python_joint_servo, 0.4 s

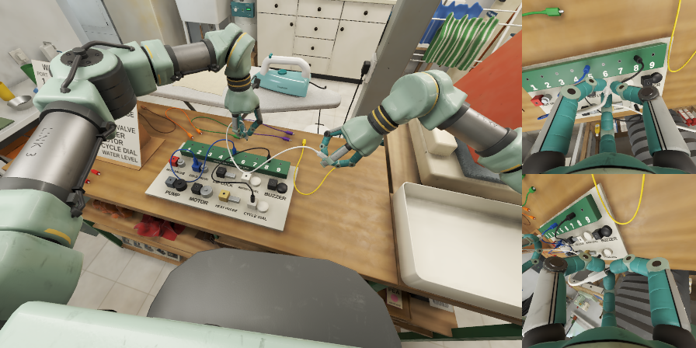R joints 73 44 -67 103 -108 91 2, 498 -116 990, 0 54 -84, -90 -37 -24, 10, tips 0 -15 132, 9 5 131, -12 7 132. L joints 95 20 -98 68 -113 102 -64, 605 115 976, -1 -5 -100, 17 -98 5, 7, tips 0 11 145, 13 -5 147, -6 -8 145. Torso joints 377. Base. Camera 103 8 1406, 62 7 -78, 12 -99 0
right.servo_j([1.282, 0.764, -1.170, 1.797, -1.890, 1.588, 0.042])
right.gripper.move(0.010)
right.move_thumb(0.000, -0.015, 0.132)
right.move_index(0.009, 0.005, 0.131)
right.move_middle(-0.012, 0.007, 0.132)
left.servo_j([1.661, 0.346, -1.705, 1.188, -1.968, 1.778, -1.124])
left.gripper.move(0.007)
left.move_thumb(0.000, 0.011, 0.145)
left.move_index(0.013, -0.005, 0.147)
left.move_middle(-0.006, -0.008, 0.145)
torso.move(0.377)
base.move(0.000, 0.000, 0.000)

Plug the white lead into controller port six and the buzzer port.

right.servo_j([1.115, 0.747, -1.064, 1.762, -1.773, 1.399, -0.069])
right.gripper.move(0.000)
right.move_thumb(0.000, -0.011, 0.130)
right.move_index(0.005, 0.004, 0.129)
right.move_middle(-0.007, 0.001, 0.128)
left.servo_j([1.593, 0.323, -1.740, 1.154, -2.011, 1.716, -1.100])
left.gripper.move(0.023)
left.move_thumb(0.000, -0.013, 0.130)
left.move_index(-0.021, 0.011, 0.121)
left.move_middle(0.020, 0.011, 0.121)
